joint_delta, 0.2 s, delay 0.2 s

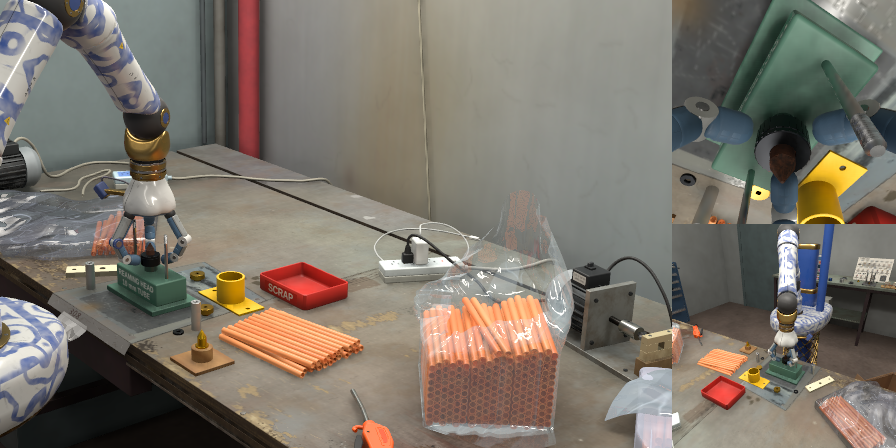R joints -21 36 6 102 -5 43 29, 483 202 67, 0 0 -100, 100 1 0, 40, tips 0 -29 131, 23 14 132, -24 14 132. Torso joints 480. Base. Camera -387 -1312 718, 61 72 -32, 77 -64 2

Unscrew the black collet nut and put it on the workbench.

R495507500488499505504507t500497501i504502500m497501500
